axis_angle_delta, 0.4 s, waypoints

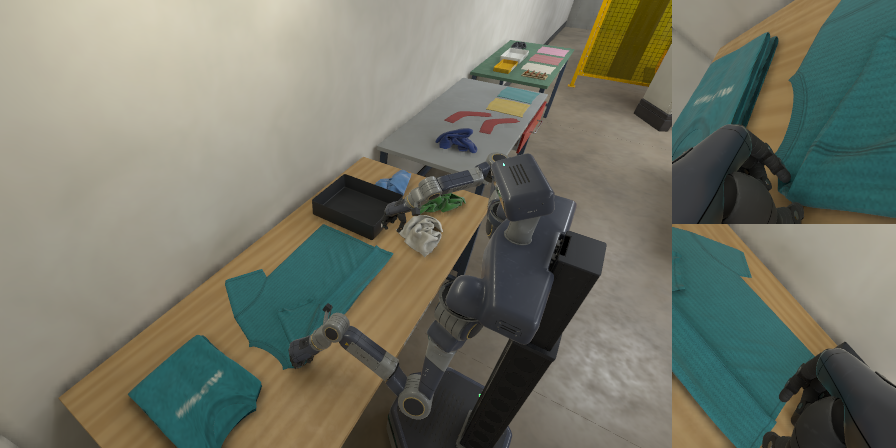R 466 -179 1024, 0 0 -100, 97 26 0, 20, tips 15 22 124, 15 71 125, 6 43 75, -10 40 66, -21 39 60. L 487 386 828, 0 0 -100, -83 -56 0, 12, tips 15 -27 125, 15 -66 126, 6 -43 74, -10 -40 66, -21 -39 59. Base. Camera 11 873 1987, 44 -63 -64, -82 -57 0

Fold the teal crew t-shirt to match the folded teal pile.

right thumb: 0.0 0.0 0.0; index: -0.1 -0.1 0.0; middle: 0.0 0.0 0.0; ring: 0.0 -0.1 -0.1; little: 0.0 0.0 -0.1
left position: 0.1 0.9 4.4; rotation: 0.01 0.00 -1.00 9.3; gripper: 1.6; thumb: 0.0 0.4 0.0; index: -0.1 -0.4 0.0; middle: 0.0 0.0 0.0; ring: 0.0 0.0 0.0; little: 0.0 0.0 0.0
base: 0.0 0.0 0.0
